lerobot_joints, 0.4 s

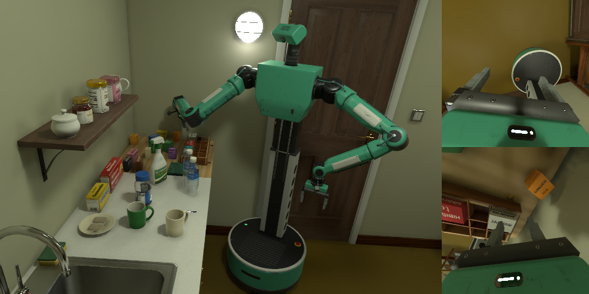R joints 53 26 115 101 110 88 -100, 61 -692 1021, -20 14 -97, -55 -83 0, 53. L joints 53 60 -116 119 -144 55 -98, 290 299 882, 0 0 -100, 0 -100 0, 110. Torso joints 892. Base. Camera 1778 488 1804, -81 -42 -41, -48 87 6
{"right_j1.pos": 52.5, "right_j2.pos": 25.9, "right_j3.pos": 114.9, "right_j4.pos": 100.5, "right_j5.pos": 109.7, "right_j6.pos": 88.3, "right_j7.pos": -100.0, "right_grip.pos": 48, "left_j1.pos": 52.9, "left_j2.pos": 60.3, "left_j3.pos": -116.4, "left_j4.pos": 119.3, "left_j5.pos": -144.1, "left_j6.pos": 55.1, "left_j7.pos": -98.0, "left_grip.pos": 100, "t1.pos": 892.0, "forward.pos": 0.0, "left.pos": 0.0, "turn_left.pos": 0.0}

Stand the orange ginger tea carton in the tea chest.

{"right_j1.pos": 47.6, "right_j2.pos": 25.3, "right_j3.pos": 110.7, "right_j4.pos": 95.1, "right_j5.pos": 112.0, "right_j6.pos": 85.6, "right_j7.pos": -116.9, "right_grip.pos": 48, "left_j1.pos": 52.9, "left_j2.pos": 60.3, "left_j3.pos": -116.4, "left_j4.pos": 119.3, "left_j5.pos": -144.1, "left_j6.pos": 55.1, "left_j7.pos": -98.0, "left_grip.pos": 100, "t1.pos": 892.1, "forward.pos": 0.0, "left.pos": 0.1, "turn_left.pos": 0.0}
